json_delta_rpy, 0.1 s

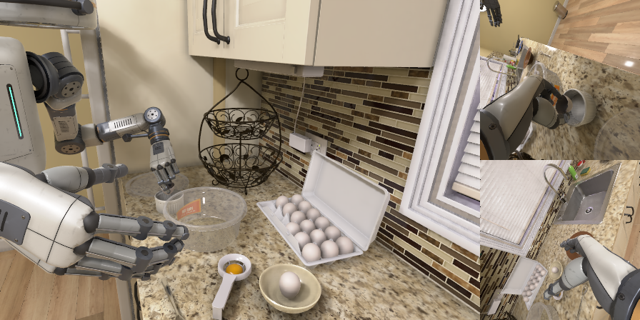R 513 -95 320, 26 92 -28, 88 -35 -34, 96, tips 15 -12 123, 21 106 124, 4 106 125, -13 107 122, -28 104 102. L 211 375 78, 29 14 -95, -43 90 0, 20, tips 15 -22 124, 15 -71 125, 6 -44 71, -10 -40 63, -21 -40 57. Camera 710 -327 477, -33 88 -34, 93 36 3

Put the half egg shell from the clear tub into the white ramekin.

{"left": {"position": {"x": -0.3, "y": 0.6, "z": -10.5}, "grip": 0.06}}
